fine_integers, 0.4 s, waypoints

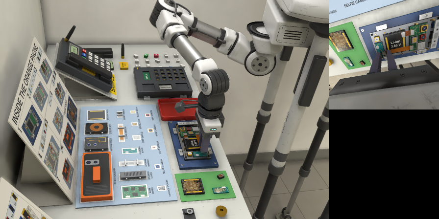R 425 326 50, 0 1 -100, 22 -98 -1, 17. Base. Camera 538 1168 777, 1 -81 -58, -100 -7 7
42550,32580,4960,-31148,-3429,-42,1667,0,0,0

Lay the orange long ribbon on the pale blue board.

42418,32575,4122,-31229,-3585,3,1667,-14,-12,0
